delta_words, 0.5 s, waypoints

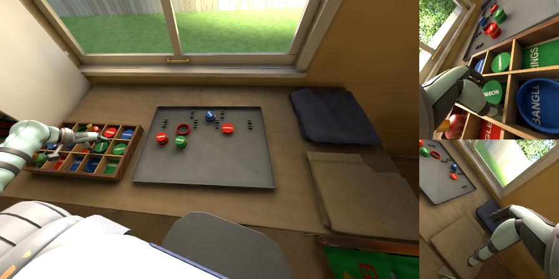R 414 206 10, 0 100 -1, -7 1 100, 81, tips 13 -10 103, 18 89 104, 3 90 105. L -499 513 316, 0 100 0, -78 0 -63, 30, tips 13 -9 104, 12 -67 105, 5 -37 53. Camera 548, -5 83 55, 100 6 0

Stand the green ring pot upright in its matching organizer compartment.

R away 1 tipaway 0 L right 0 tipaway 0 open 10t500507500i500492500m500501506
